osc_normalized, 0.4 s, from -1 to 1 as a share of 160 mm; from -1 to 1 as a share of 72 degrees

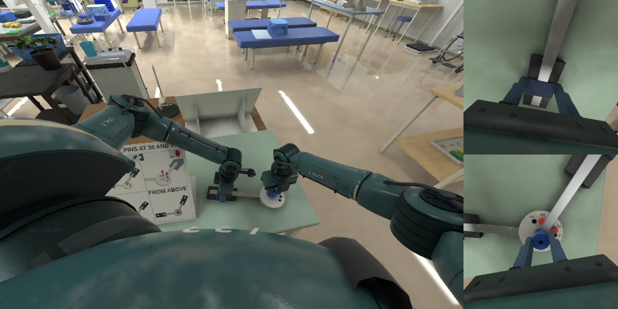R 464 77 54, 0 0 -100, 71 -71 0, 31. L 377 251 20, -7 14 -99, -89 -45 0, 57. Base. Head 31 49. Camera 96 41 647, 56 34 -75, 52 -85 0

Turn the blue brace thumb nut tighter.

[-0.001, 0.003, 0.000, 0.000, 0.000, -0.483, 0.60, -0.012, -0.006, 0.000, 0.003, -0.006, 0.007, 0.13, 0.000, 0.000, 0.000, 0.000, 0.000]
